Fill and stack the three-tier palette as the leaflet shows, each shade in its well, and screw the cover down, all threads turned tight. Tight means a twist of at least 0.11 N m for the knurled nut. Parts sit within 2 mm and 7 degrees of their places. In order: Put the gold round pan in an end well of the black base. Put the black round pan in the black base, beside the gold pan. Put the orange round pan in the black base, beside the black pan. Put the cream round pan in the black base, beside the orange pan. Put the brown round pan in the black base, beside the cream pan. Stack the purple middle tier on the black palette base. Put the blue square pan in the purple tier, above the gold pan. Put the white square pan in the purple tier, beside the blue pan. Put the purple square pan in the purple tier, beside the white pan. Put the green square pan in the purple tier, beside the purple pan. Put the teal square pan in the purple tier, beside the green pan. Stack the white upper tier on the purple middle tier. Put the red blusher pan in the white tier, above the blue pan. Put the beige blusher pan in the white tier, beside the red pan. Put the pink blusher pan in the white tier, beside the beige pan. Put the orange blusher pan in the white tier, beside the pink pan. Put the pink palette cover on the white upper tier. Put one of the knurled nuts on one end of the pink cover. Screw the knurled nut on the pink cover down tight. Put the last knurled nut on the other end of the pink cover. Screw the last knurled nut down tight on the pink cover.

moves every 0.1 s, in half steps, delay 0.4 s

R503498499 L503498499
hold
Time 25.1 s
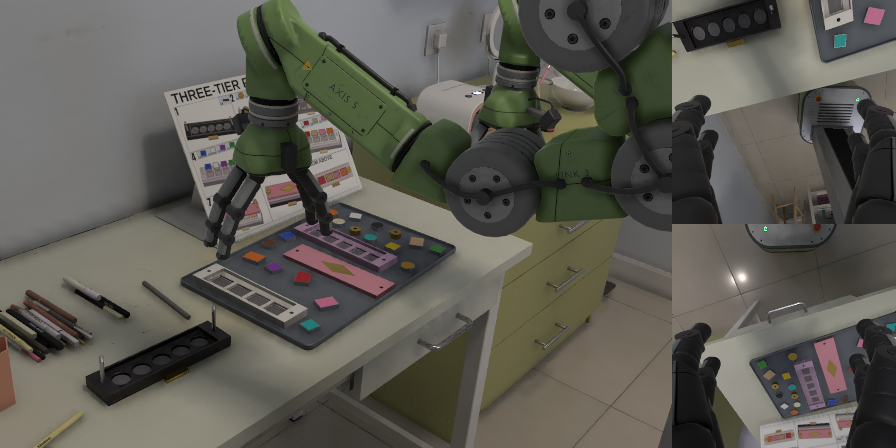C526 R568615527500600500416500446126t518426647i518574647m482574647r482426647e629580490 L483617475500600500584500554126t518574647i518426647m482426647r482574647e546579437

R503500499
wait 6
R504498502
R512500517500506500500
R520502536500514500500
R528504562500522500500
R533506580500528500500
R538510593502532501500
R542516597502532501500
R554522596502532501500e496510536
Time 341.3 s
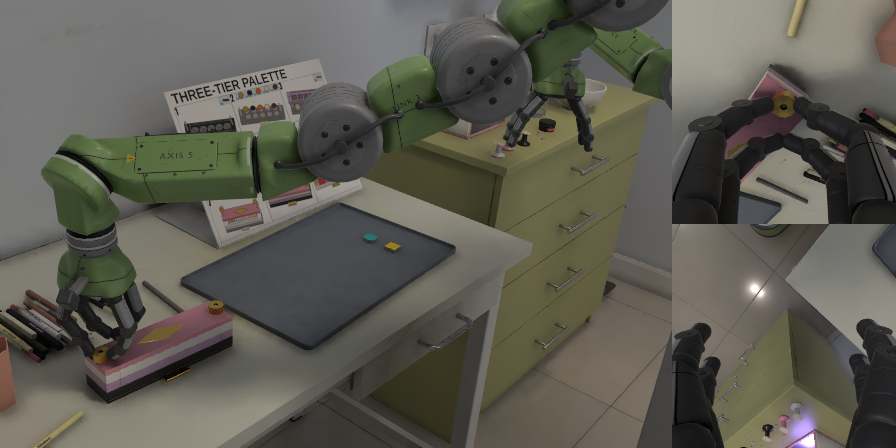C526 R608625605500600500400500499126t518426647i518574647m482574647r482426647e644576538 L430658468502600507403500523015t519515646i518484646m482494643r482506642e504577464

hold
hold
L502496501500494500500t500493497i500510496m500504498r500496498
L502496501500484500500t501500500i500501500m500501500r500499500
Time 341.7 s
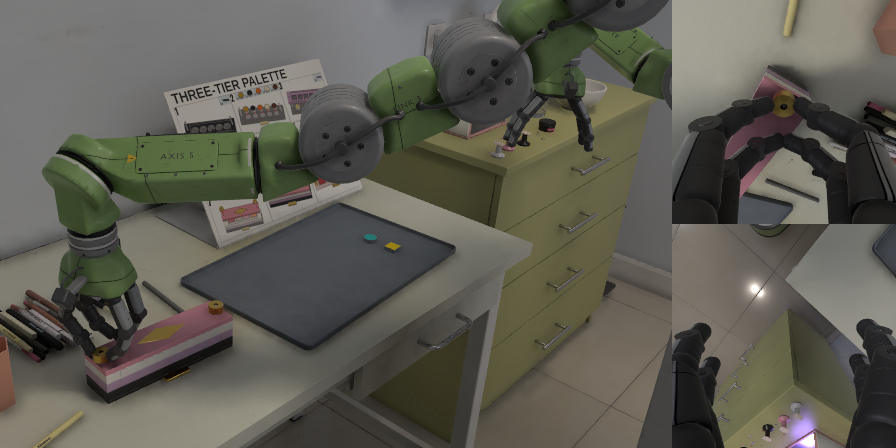C526 R608625605500600500400500499126t518426647i518574647m482574647r482426647e644576538 L430658468502600507404500527015t518515646i518484646m482494643r482506642e504578464

L499494502499468502500t500501500i500499500m500499500r500501500
L496496500499448502500t500501500i500499500m500498500r500502500
L492496498500420500500t500502500i500498500m500498500r500502500
L489498495500396500500t500503500i500498500m500497500r500503500
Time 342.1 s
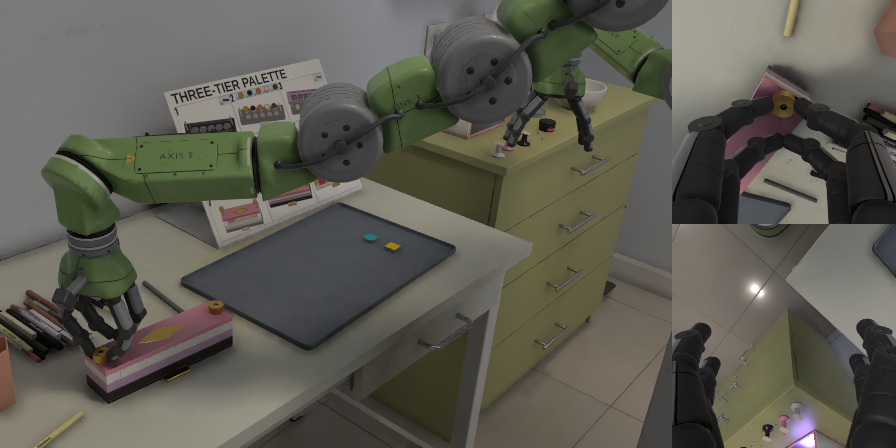C526 R608625605500600500400500499126t518426647i518574647m482574647r482426647e644576538 L430658468502600507403501524016t518515646i518483646m482494643r482506642e504577464

L488498492500384500500t500505500i500495500m500490502r500509502
L489498490500380500500m500489503r500511503e497498501
L493498488500380500500t500502500i500499500m500490503r500510503e499500502
L495498487500380500500m500494502r500507502e499498502
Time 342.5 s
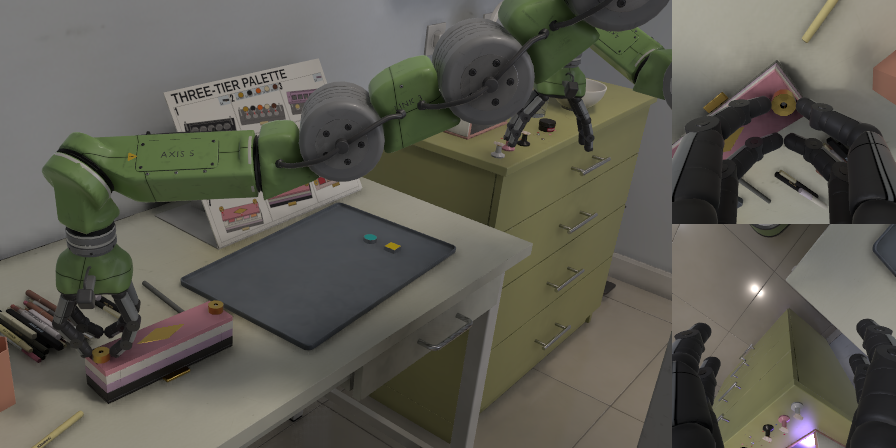C526 R608625605500600500400500499126t518426647i518574647m482574647r482426647e644576538 L427657468498600506405500469023t518519647i518480647m482491643r482509643e504577464

L498498486500382500500i500501500m500496501e497496501
L501498485500382500500e497496501
L504498482500382500500e497498501
L508496484500382500500r500501500
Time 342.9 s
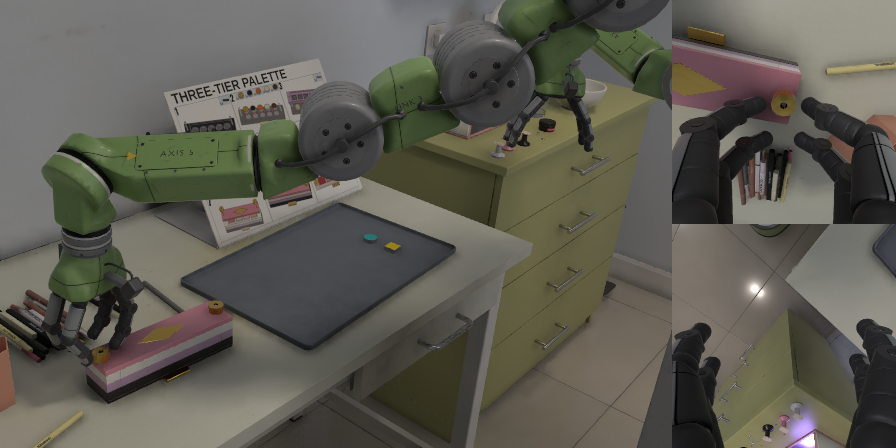C526 R608625605500600500400500499126t518426647i518574647m482574647r482426647e644576538 L425657466494600503452500412030t518523647i518477647m482481646r482519646e504577464

L511496485500380500500
L515498487500380500500
L518498491498380499500
L519496493498382499500
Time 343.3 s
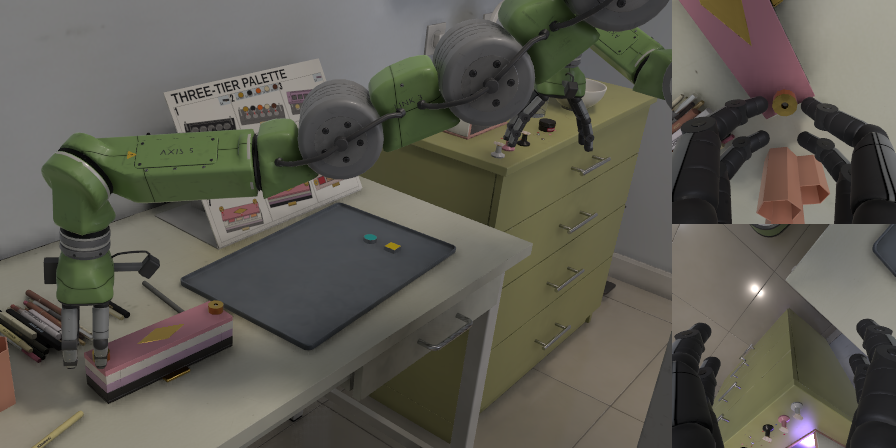C526 R608625605500600500400500499126t518426647i518574647m482574647r482426647e644576538 L425658462494600498535500406029t518523647i518478647m482478647r482522646e504576464

L519496498500382500500
L520498500500382500500
L519498502500380500500e497492501
L517496506500380500500
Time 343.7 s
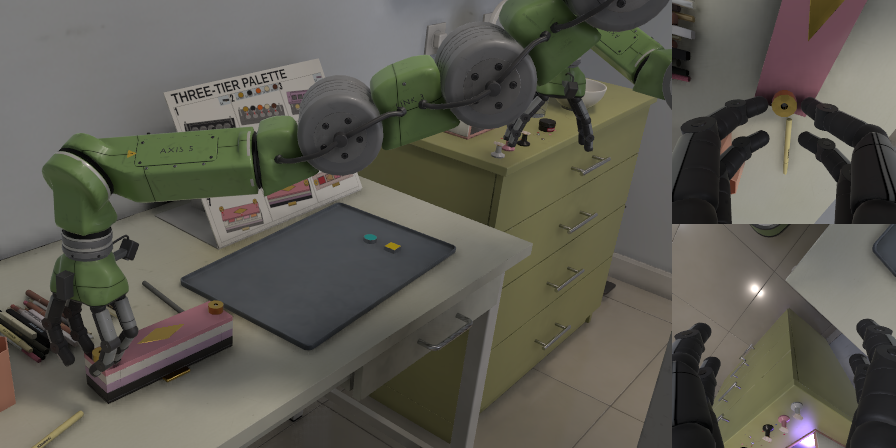C526 R608625605500600500400500499126t518426647i518574647m482574647r482426647e644576538 L428657460499600493597500476029t518523647i518478647m482478647r482522646e503575464

L517498510500380500500
L514496513500384500500
L512498512500396500500
L508496511500414500500
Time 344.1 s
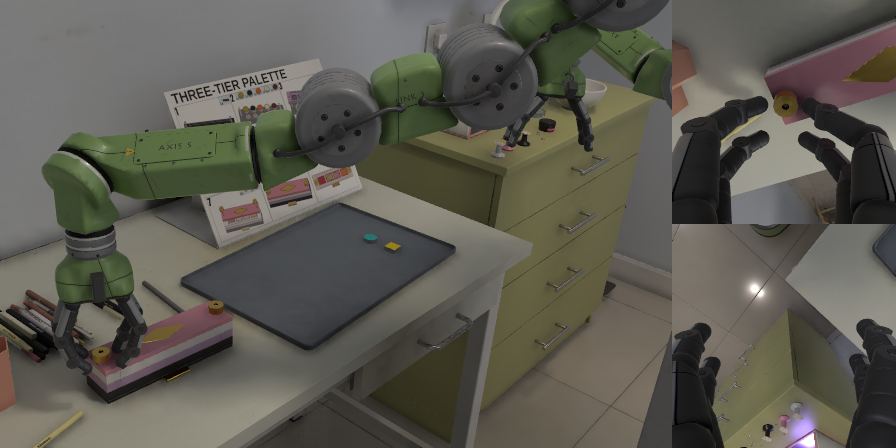C526 R608625605500600500400500499126t518426647i518574647m482574647r482426647e644576538 L431658460504600495582500557029t518523647i518478647m482478647r482522646e503573464

L506498507500448500500
hold
hold
hold
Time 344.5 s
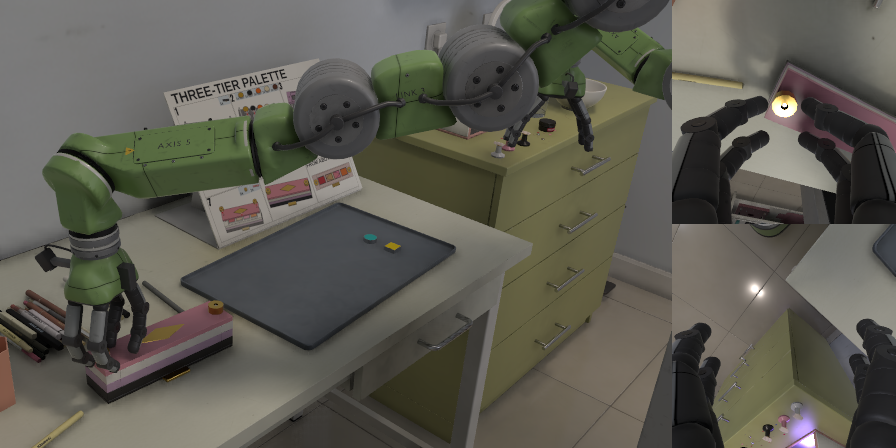C526 R608625605500600500400500499126t518426647i518574647m482574647r482426647e644576538 L433658463507600498527500596029t518523647i518478647m482478647r482522646e502570464

L503496499t500494500i500506500m500505500r500496500
hold
L503496499500502500500t500494500i500506500m500505500r500496500
L503498499500504500500t500499500i500505500m500505500r500495500
L503498499500508500500i500501499e502506501
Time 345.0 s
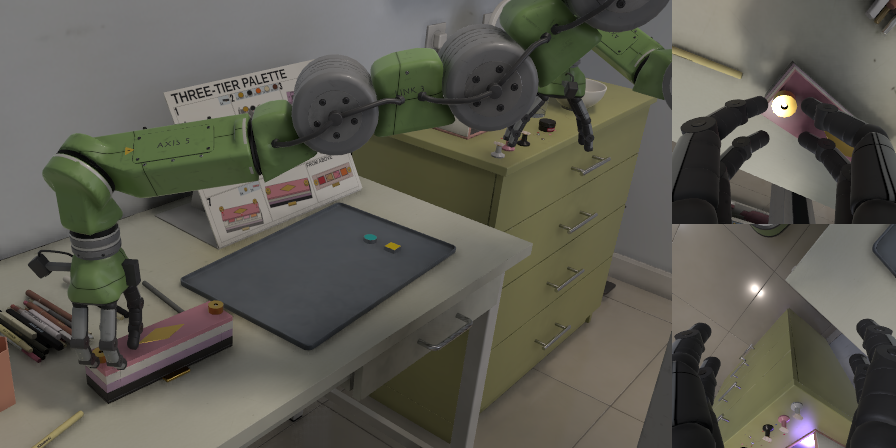C526 R608625605500600500400500499126t518426647i518574647m482574647r482426647e644576538 L433658463507600499513500599027t518521647i518479647m482479647r482522646e502569464

L503498499500512500500t500496498i500505498m500503499r500497499
L504498497500522500500t500490496i500512495m500509496r500492496
L503496495499534502500t500485494i500519492m500516492r500485493
L500496491499556502500t500485494i500521491m500516492r500485493
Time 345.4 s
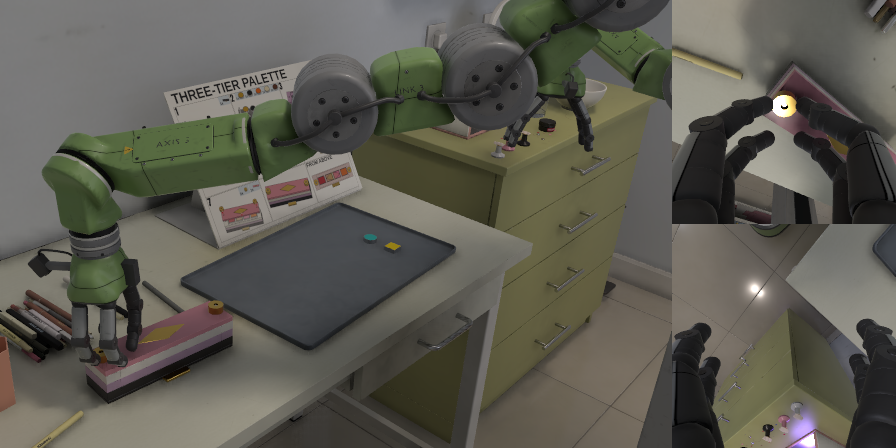C526 R608625605500600500400500499126t518426647i518574647m482574647r482426647e644576538 L433657463507600499515500599019t518518647i518483647m482484647r482517646e502569464

L498496490500578500500m500510495r500490496
L494496488500596500500t500485494m500508497
L492496489500606500500
L489496490500610500500
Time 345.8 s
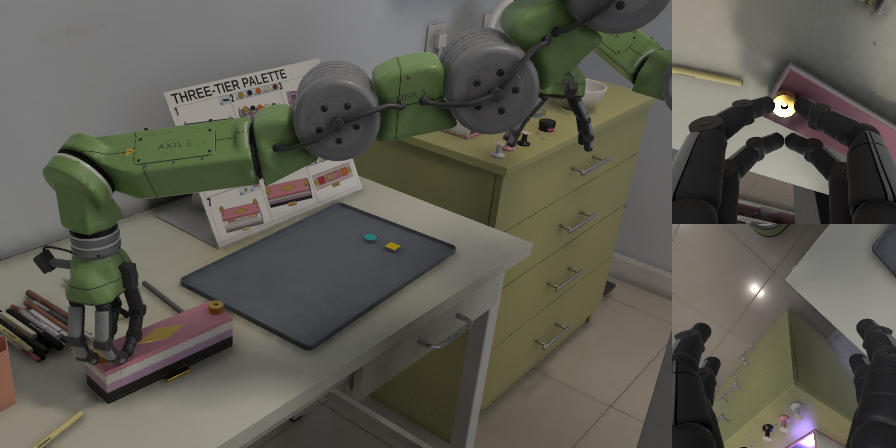C526 R608625605500600500400500499126t518426647i518574647m482574647r482426647e644576538 L433658462506600498534500594016t519516646i518484646m482495642r482507642e503571464

L487496494502612501500
L486498496502612501500
L487498500499612502500
L488496503499612502500
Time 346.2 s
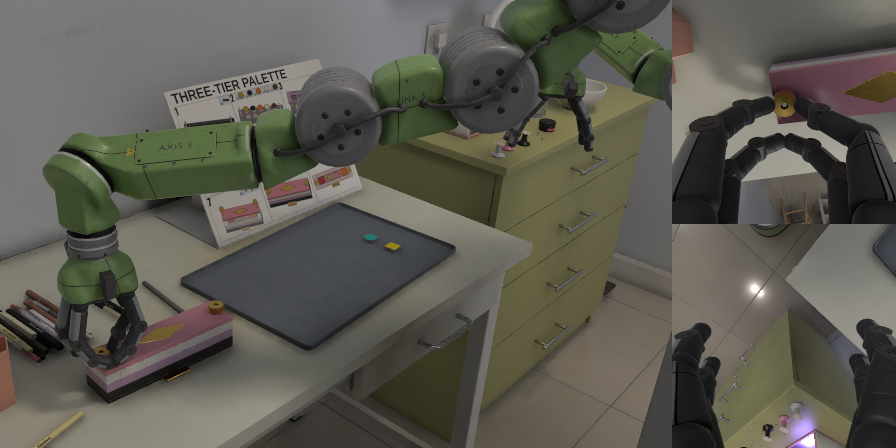C526 R608625605500600500400500499126t518426647i518574647m482574647r482426647e644576538 L431658460504600494587500550015t519516646i518484646m482495642r482507642e503573464

L486496507500614500500
L489496508500612500500
L490496511502612501500
L494496513502612501500
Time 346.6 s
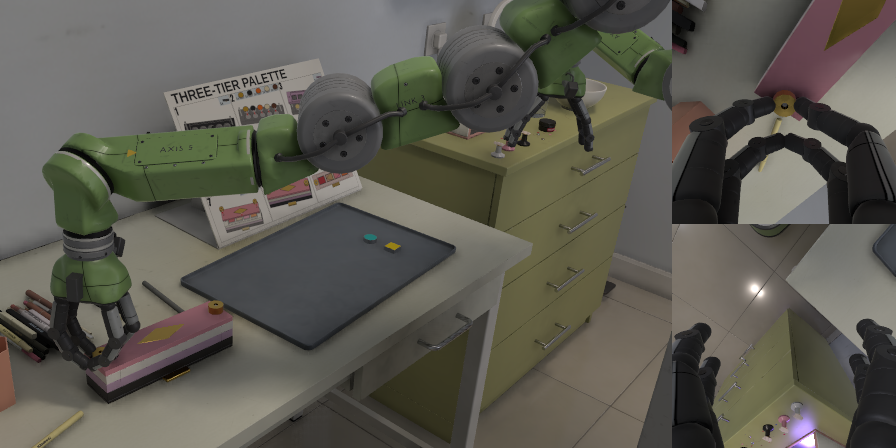C526 R608625605500600500400500499126t518426647i518574647m482574647r482426647e644576538 L427658460497600494593500462015t519516646i518484646m482495642r482507642e504575464

L498496514500612500500
L499496515499612502500
L503496517500614500500
L506496516500614500500
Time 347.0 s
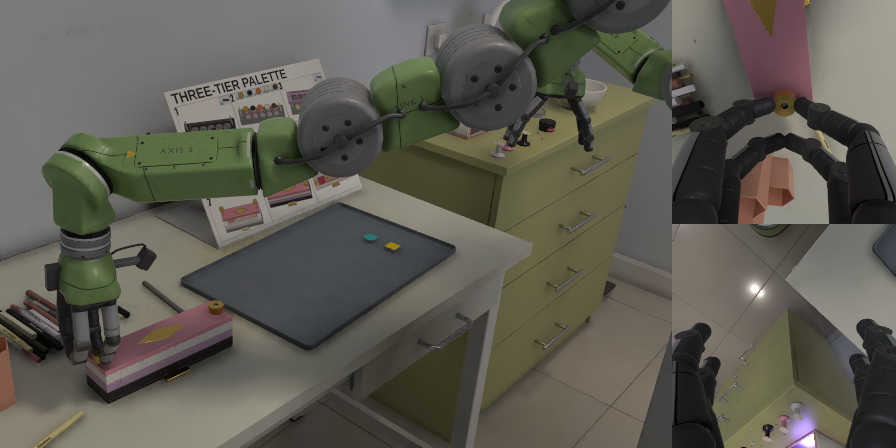C526 R608625605500600500400500499126t518426647i518574647m482574647r482426647e644576538 L425658462494600498536500407015t519516646i518484646m482495642r482507642e504576464

L509496513502612501500
L513498510502612501500
L515496509500612500500
L518496509500612500500
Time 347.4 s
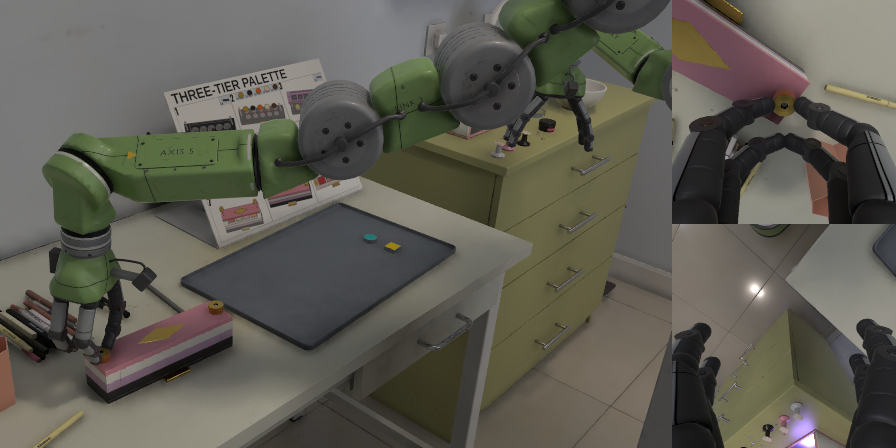C526 R608625605500600500400500499126t518426647i518574647m482574647r482426647e644576538 L425658465494600502466500406015t519516646i518484646m482495642r482507642e504577464

L518498504500610500500
L517498501500600500500
L516496499500582500500
L512496499500548500500
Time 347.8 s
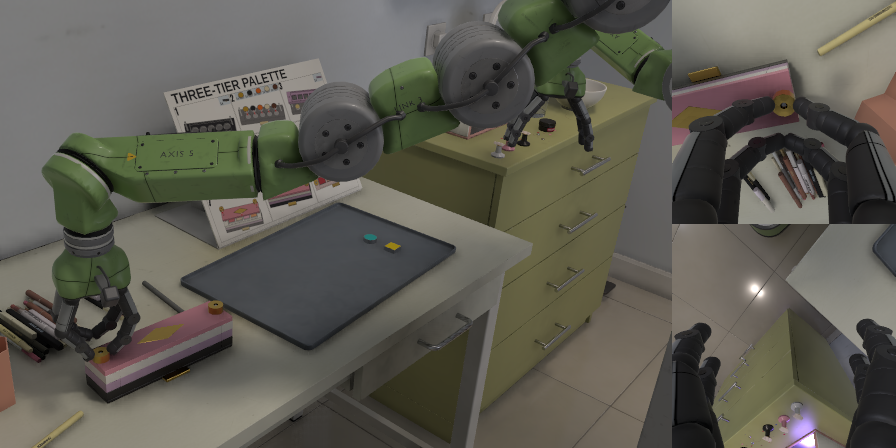C526 R608625605500600500400500499126t518426647i518574647m482574647r482426647e644576538 L427658468497600506409500459015t519515646i518484646m482495642r482507642e504577464

L507498499500518500500
hold
hold
hold
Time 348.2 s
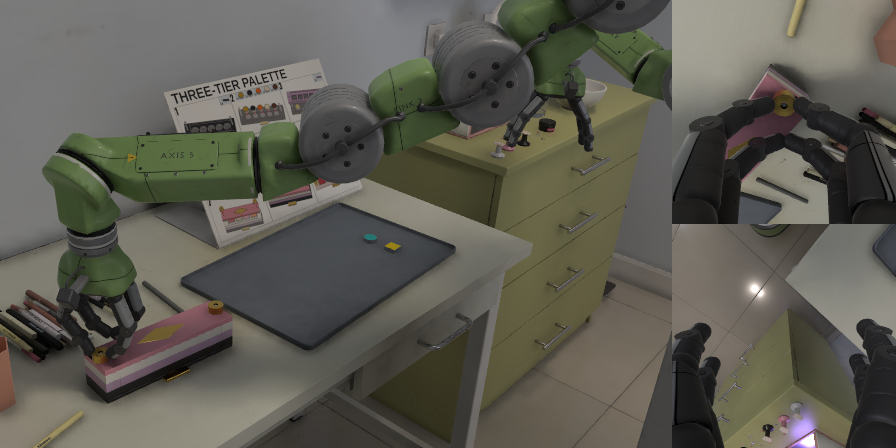C526 R608625605500600500400500499126t518426647i518574647m482574647r482426647e644576538 L430658468502600507403500523015t519515646i518484646m482495642r482507642e504578465

Li501521491
L503496499500496500500t500493497i501511496m500504498r500496498
L502496501500492500500t500499500i500501500m500501500r500499500
L500496500500478500500t500501500i500499500m500499500r500501500
L496496500500460500500t500501500i500498500m500498500r500502500
L491498500500434500500t500502500i500498500m500498500r500502500
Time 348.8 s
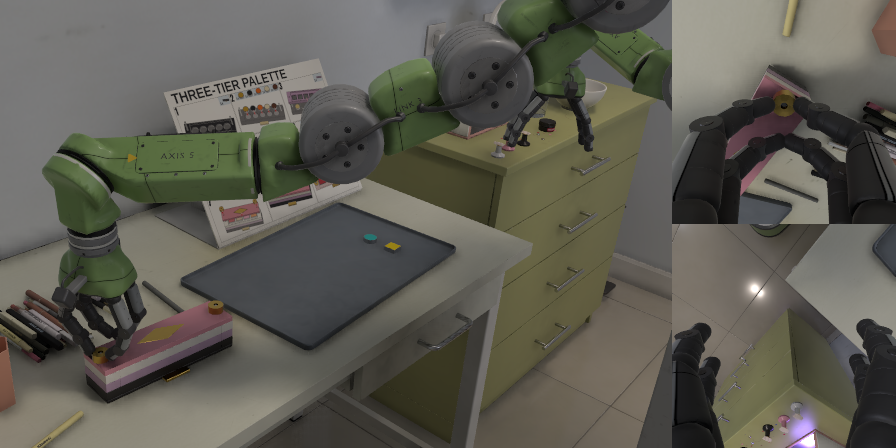C526 R608625605500600500400500499126t518426647i518574647m482574647r482426647e644576538 L430658468502600506404500526015t519515646i518484646m482495642r482507642e504578465

L487498498500404500500t500502500i500498500m500497500r500503500
L487498494499386502500t500505500i500495500m500490502r500508502
L488496492499380502500t500504500i500495500m500488503r500510503
L492498489500378500500i500497500m500489503r500509503
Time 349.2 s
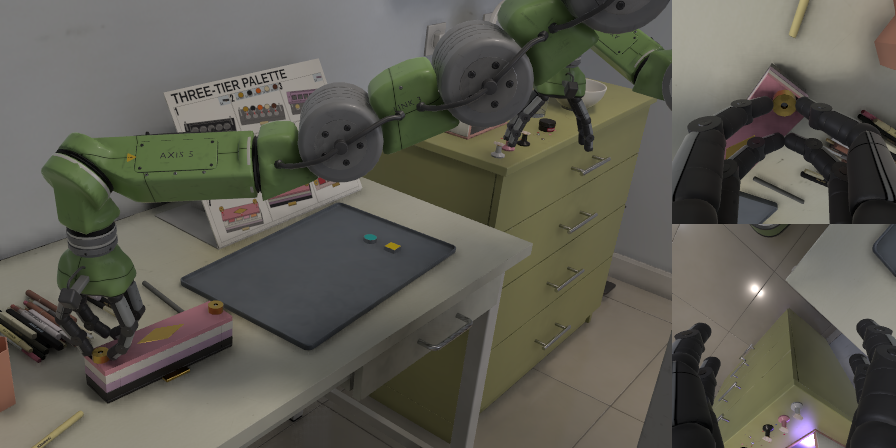C526 R608625605500600500400500499126t518426647i518574647m482574647r482426647e644576538 L429658468501600507401501511020t519518647i518482647m482494643r482509643e504577464

Re499498502 L493498486500378500500i500500499m500493502r500506502e498500499
L497498483500380500500m500496501r500504501
L499496484500378500500i500501500
L501496483500378500500m500498500
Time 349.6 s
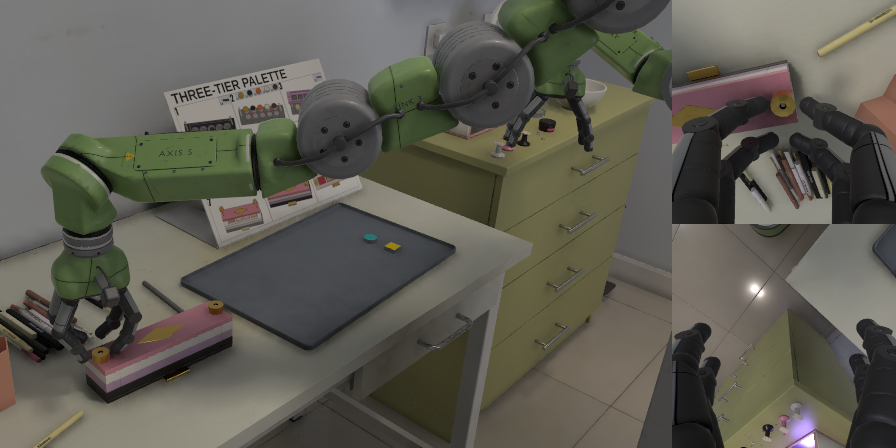C526 R608625605500600500400500499126t518426647i518574647m482574647r482426647e644576538 L425657467495600505428500431030t519522647i518476647m482484645r482517645e503576464

L506496483500378500500
L512498484500380500500
L515498487500378500500e501498503
L516498490498380499500e499498502
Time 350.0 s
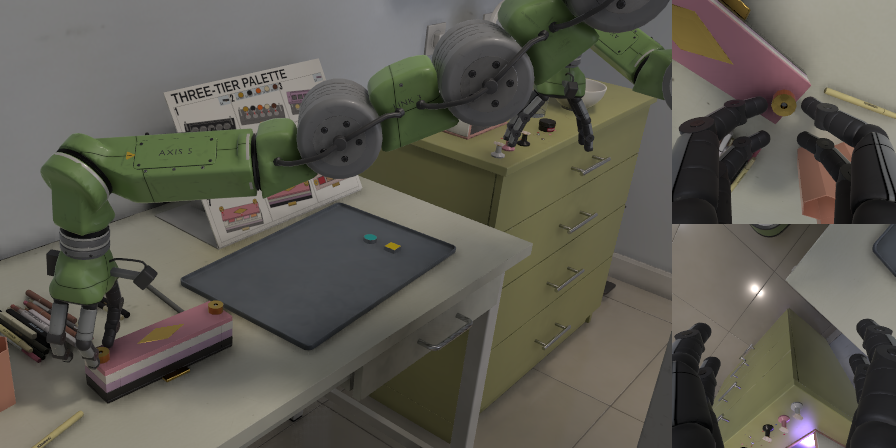C526 R608625605500600500400500499126t518426647i518574647m482574647r482426647e644576538 L424658464494600501496500400029t519523647i518477646m482479646r482522646e503576464

L519498492498378499500
L520496496500378500500
L521498499500378500500
L519496502500378500500
